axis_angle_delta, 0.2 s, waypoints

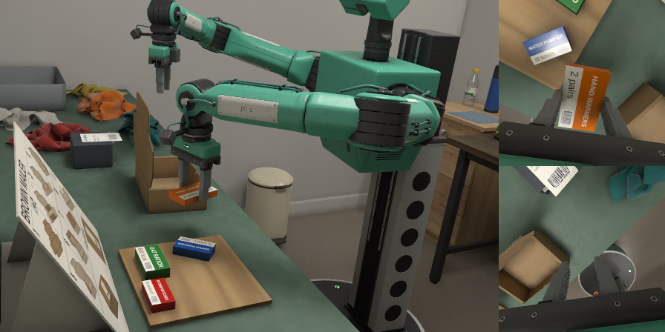R 618 -200 1061, -2 0 -100, -52 -86 1, 36. L 632 254 935, -1 0 -100, 45 -89 0, 55. Base. Camera 899 1267 1395, -34 -87 -35, -94 33 8

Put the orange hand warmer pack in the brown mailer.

right position: 0.0 0.0 0.0
left position: -0.3 -6.4 0.1; rotation: -0.05 0.00 -1.00 7.5; gripper: 4.5
base: 0.0 0.0 0.0
